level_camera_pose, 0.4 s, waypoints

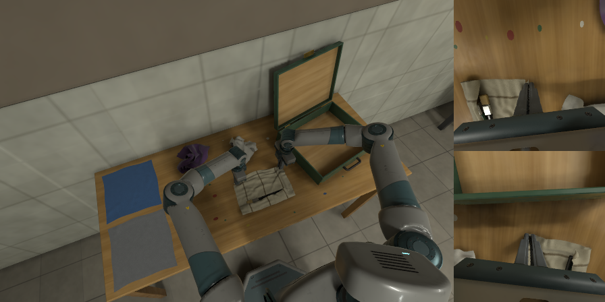R 247 1154 636, 0 100 0, 36 0 -93, 6. L 7 1154 546, 0 100 0, -36 0 93, 2. Base. Camera 1168, -3 84 54, 100 4 0
R562789409500600500536500407006 L502789386500600500464500593002 B500500500

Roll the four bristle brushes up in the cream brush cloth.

R562784408498600504536505407005 L502785385498600504464496593003
